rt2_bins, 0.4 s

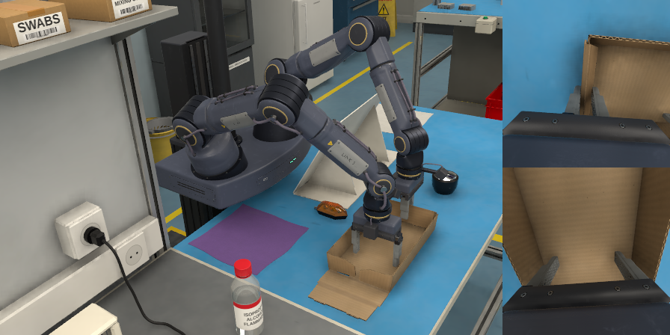R 534 -87 15, 0 0 -100, 100 4 0, 99. L 529 107 35, 0 -1 -100, 4 -100 1, 18. Base. Camera 1032 -1103 880, -59 66 -47, 77 63 -8

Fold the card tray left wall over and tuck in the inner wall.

0 128 128 128 128 128 128 24 128 129 128 128 128 128 238 128 128 128
